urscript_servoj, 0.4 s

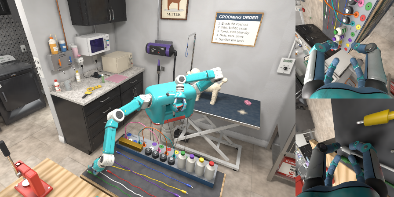R joints 79 79 -122 56 97 -83 -2, 318 -744 930, -53 -40 -75, 85 -25 -47, 31, tips 0 -22 123, 22 0 123, 0 22 123, -23 0 123. L joints 134 27 -74 100 -83 76 -56, 339 -113 1256, 53 -28 -80, -83 -35 -43, 44, tips 0 28 123, 29 0 123, 0 -29 123, -29 0 123. Torso joints 469. Base. Camera 1216 -712 1923, -81 33 -48, 38 92 -1
servoj([1.3730, 1.3740, -2.1316, 0.9808, 1.6944, -1.4415, -0.0301]) # right
rq_move(193) # right
set_thumb([0.000, -0.022, 0.123]) # right
set_index([0.022, 0.000, 0.123]) # right
set_middle([0.000, 0.022, 0.123]) # right
set_ring([-0.023, 0.000, 0.123]) # right
servoj([2.3344, 0.4770, -1.2880, 1.7523, -1.4519, 1.3204, -0.9731]) # left
rq_move(166) # left
set_thumb([0.000, 0.028, 0.123]) # left
set_index([0.029, 0.000, 0.123]) # left
set_middle([0.000, -0.029, 0.123]) # left
set_ring([-0.029, 0.000, 0.123]) # left
set_torso([0.469])
set_base([0.000, 0.000, 0.0000])

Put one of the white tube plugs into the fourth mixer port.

servoj([1.3822, 1.3834, -2.1374, 1.0069, 1.6774, -1.4400, -0.0278]) # right
rq_move(213) # right
set_thumb([0.000, -0.016, 0.123]) # right
set_index([0.018, 0.000, 0.124]) # right
set_middle([0.000, 0.018, 0.124]) # right
set_ring([-0.018, 0.000, 0.123]) # right
servoj([2.3352, 0.4772, -1.2875, 1.7521, -1.4513, 1.3212, -0.9730]) # left
set_thumb([0.000, 0.029, 0.123]) # left
set_base([0.000, 0.000, -0.0004])
